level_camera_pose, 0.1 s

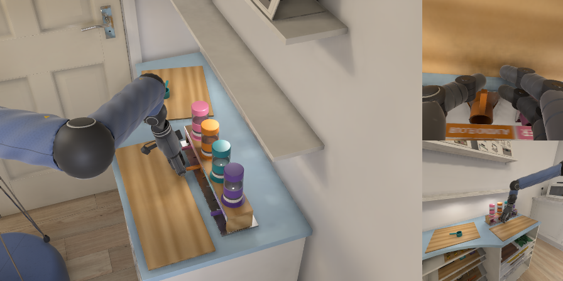R -118 1113 1126, 22 97 11, -35 -3 93, 17, tips 0 -21 176, 15 19 178, -15 19 178. Camera 1152, -1 66 75, 100 1 0
R471778531522597511465497593017t500500500i500500500m500500500

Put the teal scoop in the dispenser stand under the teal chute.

R472778534522597511465497593017i500499500m500501500
